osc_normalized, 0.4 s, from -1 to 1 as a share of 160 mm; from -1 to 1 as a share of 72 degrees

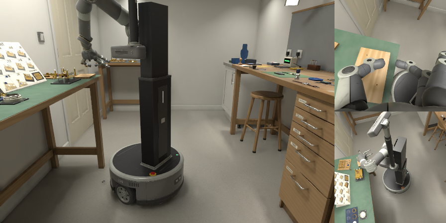R 474 64 965, 45 -51 -73, -72 -70 4, 25, tips 0 -25 158, 30 124 158, 0 23 160, -30 124 158. Base. Camera -1003 1205 1130, 53 -79 -30, -83 -55 0

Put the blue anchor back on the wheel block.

[-0.202, -0.168, 0.065, 0.158, 0.151, 0.008, 0.63, 0.000, 0.000, 0.000, 0.000, 0.000, 0.000, 0.000, 0.000, 0.000, 0.000, 0.006, -0.006, 0.000, 0.000, 0.000]
